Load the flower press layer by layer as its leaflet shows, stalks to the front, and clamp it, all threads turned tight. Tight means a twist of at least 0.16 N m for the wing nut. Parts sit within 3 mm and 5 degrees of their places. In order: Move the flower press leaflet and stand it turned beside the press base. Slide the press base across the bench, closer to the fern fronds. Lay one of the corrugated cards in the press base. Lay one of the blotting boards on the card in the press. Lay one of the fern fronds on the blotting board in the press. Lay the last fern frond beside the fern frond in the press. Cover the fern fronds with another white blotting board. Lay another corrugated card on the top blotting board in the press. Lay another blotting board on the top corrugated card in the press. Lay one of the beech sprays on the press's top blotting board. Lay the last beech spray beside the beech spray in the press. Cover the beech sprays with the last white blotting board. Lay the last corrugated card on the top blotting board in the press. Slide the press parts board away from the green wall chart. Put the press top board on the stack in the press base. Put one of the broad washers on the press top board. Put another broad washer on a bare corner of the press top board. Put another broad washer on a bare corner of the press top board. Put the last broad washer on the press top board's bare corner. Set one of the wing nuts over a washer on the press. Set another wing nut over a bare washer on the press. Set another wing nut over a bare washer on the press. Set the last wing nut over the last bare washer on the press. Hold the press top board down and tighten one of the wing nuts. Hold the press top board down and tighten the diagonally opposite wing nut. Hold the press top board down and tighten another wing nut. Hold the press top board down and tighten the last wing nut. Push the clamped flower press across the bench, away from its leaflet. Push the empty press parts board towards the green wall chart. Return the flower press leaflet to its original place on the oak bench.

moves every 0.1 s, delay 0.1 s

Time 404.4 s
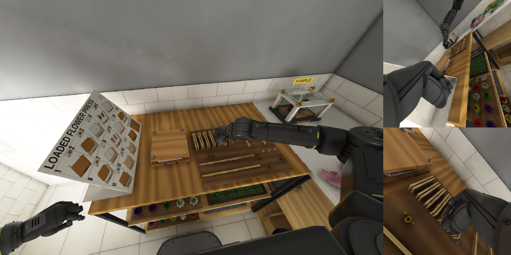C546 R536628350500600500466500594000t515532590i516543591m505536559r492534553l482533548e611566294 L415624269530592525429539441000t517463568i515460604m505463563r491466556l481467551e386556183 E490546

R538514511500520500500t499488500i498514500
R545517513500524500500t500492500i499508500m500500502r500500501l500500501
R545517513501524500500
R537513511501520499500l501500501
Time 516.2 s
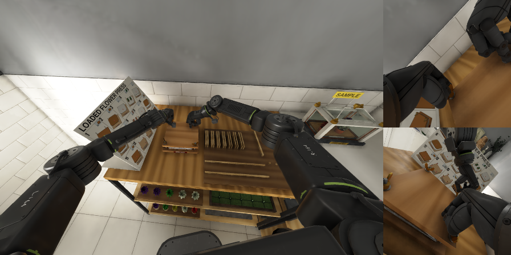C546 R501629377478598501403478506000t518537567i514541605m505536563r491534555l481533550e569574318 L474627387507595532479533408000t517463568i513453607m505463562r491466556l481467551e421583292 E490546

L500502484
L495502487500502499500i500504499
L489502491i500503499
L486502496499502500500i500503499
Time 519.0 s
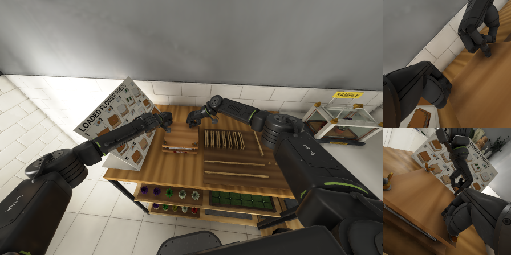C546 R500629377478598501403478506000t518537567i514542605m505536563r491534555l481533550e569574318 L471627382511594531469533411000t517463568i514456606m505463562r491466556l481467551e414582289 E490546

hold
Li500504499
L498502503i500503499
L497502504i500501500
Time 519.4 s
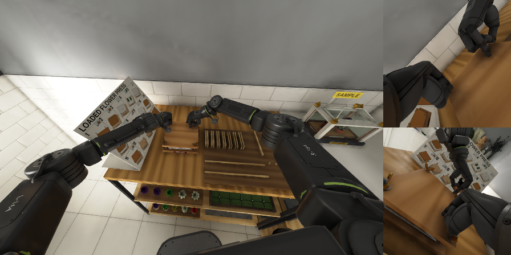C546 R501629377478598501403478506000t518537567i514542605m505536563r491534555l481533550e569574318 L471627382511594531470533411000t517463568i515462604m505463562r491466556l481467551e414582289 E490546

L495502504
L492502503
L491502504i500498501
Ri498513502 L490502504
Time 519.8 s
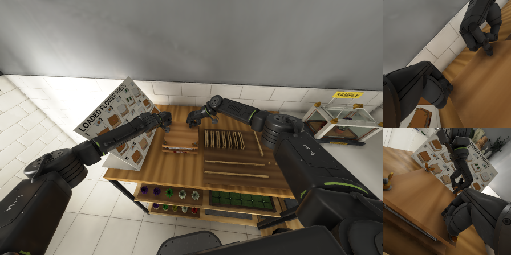C546 R500629378478598501403478506000t518537567i514542605m505536563r491534555l481533550e569574318 L470627383511594531469533411000t517463568i515464603m505463562r491466556l481467551e413582289 E490546

L490502505i499497501
L489502506
L489502507
L488502507
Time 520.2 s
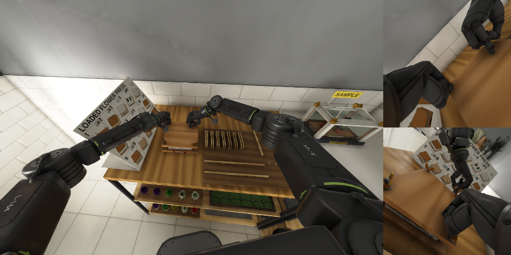C546 R500629378478598502403478506000t518537567i514544606m505536563r491534555l481533550e568574318 L468627383511594531469533411000t517463568i515465603m505463562r491466556l481467551e412582290 E490546

L489502507i499495502
Li498494502
Li498492503
Ri498510501 Li498491503
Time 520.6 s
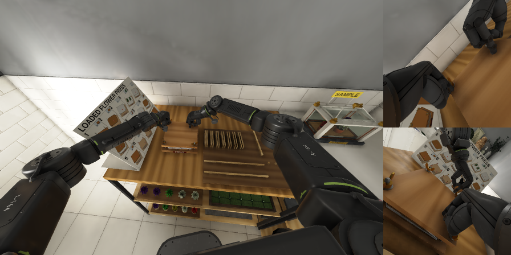C546 R500629378478598502403478506000t518537567i514544606m505536563r491534555l481533550e568574318 L468627384511594531469533411000t517464568i516466602m505463562r491466556l481467551e412581290 E490546

Li498490503
Ri498509501 Li497489504
hold
Li497488504
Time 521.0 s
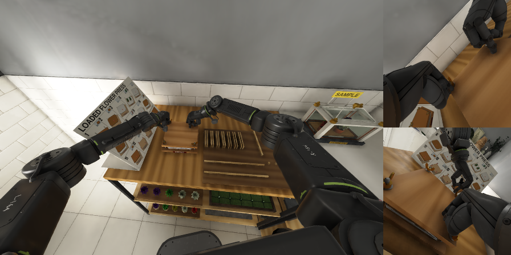C546 R500629378478598502403478506000t518537567i514544605m505536563r491534555l481533550e568574318 L468627384511594531469533411000t517464568i515465603m505463562r491466556l481467551e412581290 E490546

hold
L493502504i497486504
R497516500i498509501 L495502503i497485504
R497514500 L498498501i496484505
R497511500 L502493499
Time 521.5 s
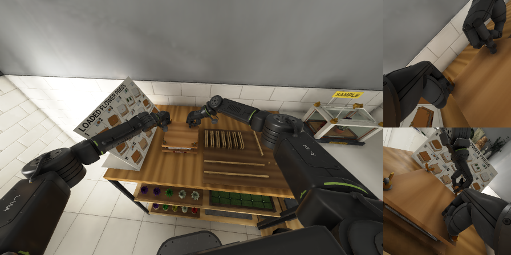C546 R500629378478598502403478506000t518537567i514542605m505536563r491534555l481533550e569574318 L468627383511595531469533411000t517463568i515463603m505463562r491466556l481467551e413582289 E490546

R498503500i498510502 L508484494499501501500i496484505
R499494500500501499500i498511502 L515475488498502501500i497485503
R502486501500505501500e513489499 L527473476496504501500i498493501e496485503
R506478502501510503500 L538476464495506502500i501505499e499487504
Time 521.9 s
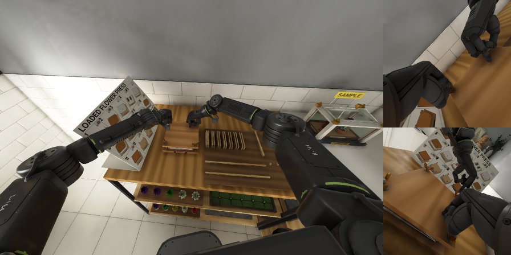C546 R501628376479598501403479508000t518537567i513547606m505536563r491534555l481533550e572572315 L474620377510595528467530410000t517463568i513449607m505463562r491466556l481467551e412578287 E490546

R513478503502516506500i501496499 L545490455494507503500i501508498e505494505
R516484505503520508500i501493498 L546505454493508503500i501508498
R515492506502519508500 L539515463494507502500i501505499
R511497506501514507500i500498499 L528517474495505502500
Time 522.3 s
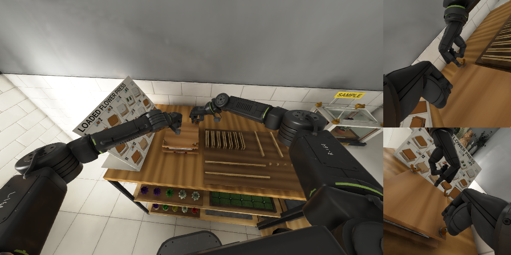C546 R505621379472596509409471528000t518537567i515539604m505536563r491534555l481533550e582569313 L489620363509597521459523412000t517463568i514460605m505463562r491466556l481467551e414578289 E490546

R505499504501508504500 L515512485
R502499501
Ri500501500 L501501496
hold
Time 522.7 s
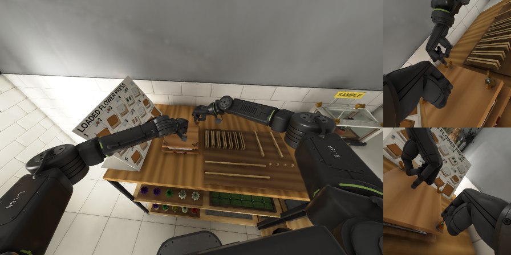C546 R507621380470595512412468534000t518537567i515538604m505536563r491534555l481533550e585569312 L493623359508598518457520412000t517463568i515460605m505463562r491466556l481467551e416580289 E490546

Ri500501500
Ri500501500
hold
Ri500501500
L499500499
Ri499502501
hold
L500500499
hold
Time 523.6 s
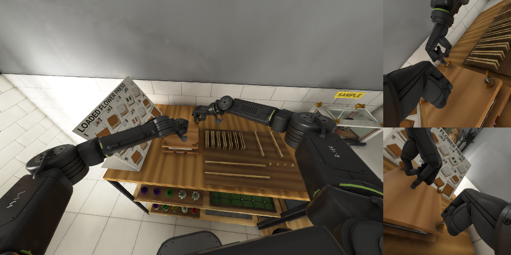C546 R507621380470595512412468534000t518537567i515539604m505536563r491534555l481533550e585569312 L493623359509598518457520412000t517463568i515460605m505463562r491466556l481467551e416580289 E490546

hold
R499503499 L499508500
R499507499500501500500 L499516501
R500510499 L499519501
R500511499 L500516500
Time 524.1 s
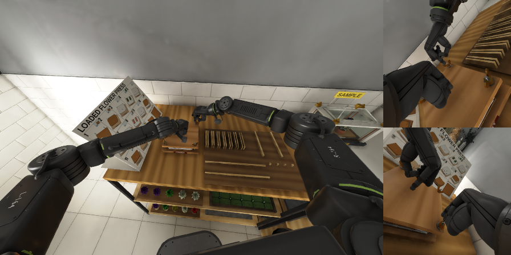C546 R507623380470595512412468535000t518537567i515539604m505536563r491534555l481533550e584570312 L493627360509598518457520412000t517463568i515460605m505463562r491466556l481467551e417582289 E490546

R500510499 L500513499500500499500
R499508500 L500511498
R495505504 L499514498499500500500
R492503509 L499517499
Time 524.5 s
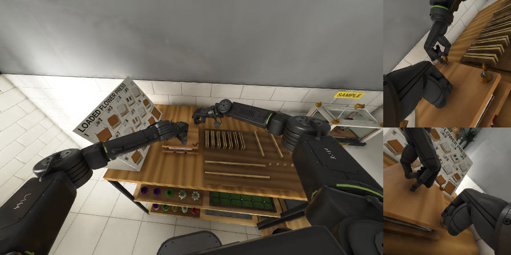C546 R507626381470595512412467535000t518537567i515539604m505536563r491534555l481533550e583573313 L493629361510598519457521412000t517463568i514460605m505463562r491466556l481467551e417584289 E490546

R494501514500499500500
R500501515
R507501514
R513501512
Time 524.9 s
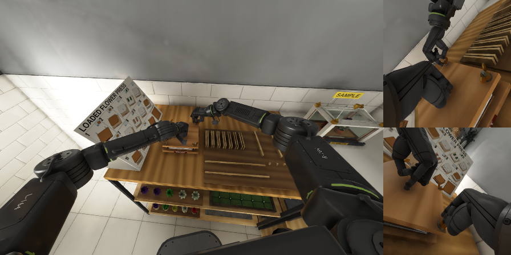C546 R505627386469595512412467534000t518537567i515539604m505536563r491534555l481533550e577575315 L493629361510598519457522413000t517463568i515460605m505463562r491466556l481467551e417584290 E490546

R517501510i500501500
R519501506
R518501501e510496498
R517500496i499500500
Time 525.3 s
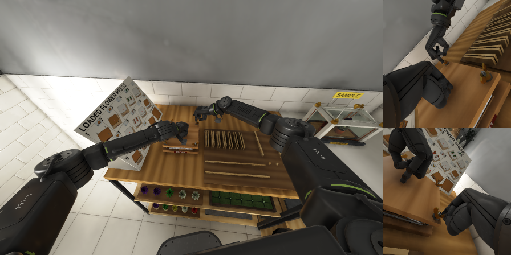C546 R510627388469594512412467534000t518537567i514541605m505536563r491534555l481533550e579575314 L494629362511598519457522413000t517463568i515460605m505463562r491466556l481467551e418584290 E490546

R511500491500499500500i499500500
R506500487i500499500
R499501485i501497499
R493501486i501496499
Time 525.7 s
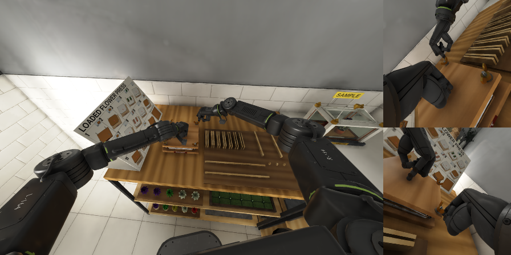C546 R514627385470594512412467533000t518537567i514544606m505536563r491534555l481533550e584574312 L493629361510598519457522413000t517463568i515461604m505463562r491466556l481467551e417584290 E490546

R488500488499499500500 Li499498501
R483500491i500497499
R481500496
R481501500500499500500 Li499497501
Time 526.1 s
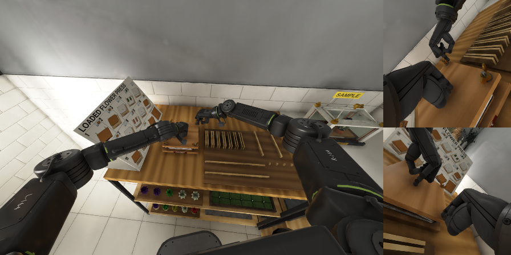C546 R510627381470595511411468533000t518537567i515537604m505536563r491534555l481533550e584574312 L493629361510598519457522413000t517463568i515461604m505463562r491466556l481467551e417584290 E490546

R485500506
R489500510 Li499497501
R495501514i499503501
R500501516i499504501
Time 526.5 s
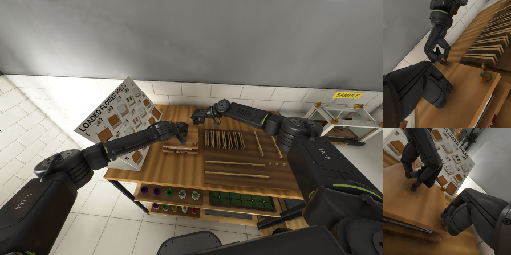C546 R505627383469595511411468532000t518537567i515537603m505536563r491534555l481533550e579575315 L493629362510598519457522413000t517463568i514460605m505463562r491466556l481467551e417584290 E490546

R507501516i499505502
R512501514500500500500i499505502
R516501510500499500500
R518501507
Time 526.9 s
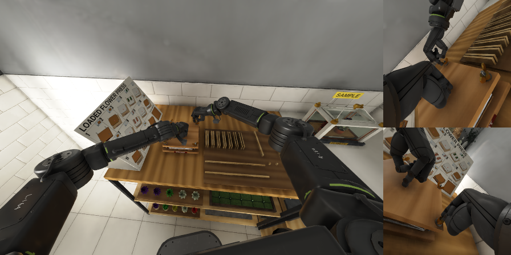C546 R507627388469595511411467532000t518537567i514541605m505536563r491534555l481533550e576576315 L493629362510598519457522413000t517463568i514460605m505463562r491466556l481467551e417584290 E490546

R518501502
R517501497
R512501492i500498499e517495495
R508502489
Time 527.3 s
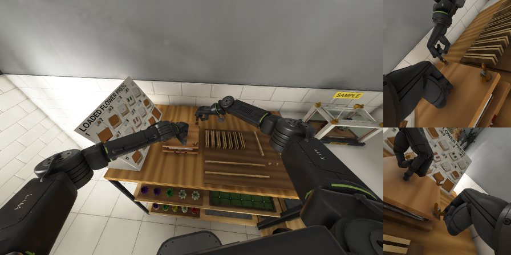C546 R513627388469595511411467532000t518537567i513546606m505536563r491534555l481533550e580576314 L494629361511598519457522413000t517463568i514460605m505463562r491466556l481467551e417584290 E490546

R502502487i501496499
R495501485500499500500i501494498
R489501486
R485501489i501496499
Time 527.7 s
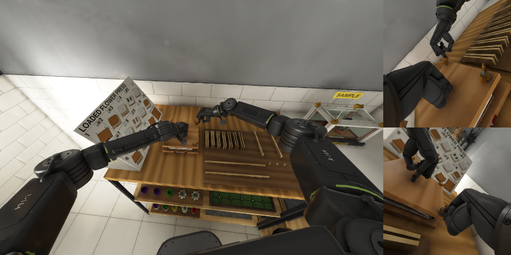C546 R513627383469595511411467531000t518537567i515540604m505536563r491534555l481533550e584575312 L493629361510598519457522413000t517463568i515460604m505463562r491466556l481467551e417584290 E490546

R483501494499499500500i500499500
R482500499i500502501
R484500505i500501500 Li499497501
R487501509500499500500
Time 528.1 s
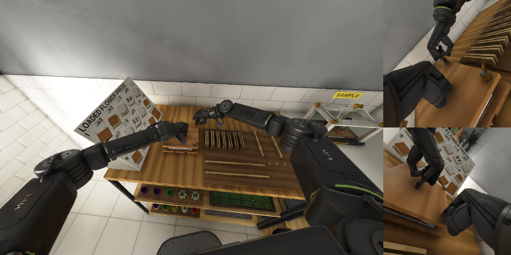C546 R507627381469595510410468531000t518537567i515536603m505536563r491534555l481533550e581575314 L493629362510598519457522413000t517463568i514460604m505463562r491466556l481467551e417584290 E490546

R493501512i499503501
R498501513i498507503
R503501512i498508503
R506501510
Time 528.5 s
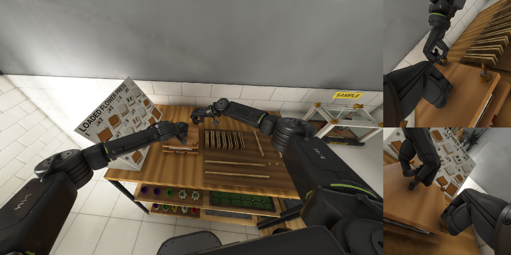C546 R505627385469595510410468530000t518537567i515537603m505536563r491534555l481533550e576576315 L493629362510598519457522413000t517463568i514460605m505463562r491466556l481467551e417584290 E490546

Ri499505502
hold
Ri499504501
R501501502
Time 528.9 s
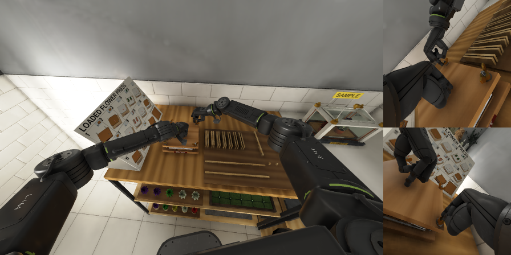C546 R506627386469595510410468530000t518537567i514540605m505536563r491534555l481533550e576576315 L493629362510598519457522413000t517463568i514460605m505463562r491466556l481467551e417584290 E490546

Ri499502501
R501501503i500501500
R505501506
R510501509i499502500
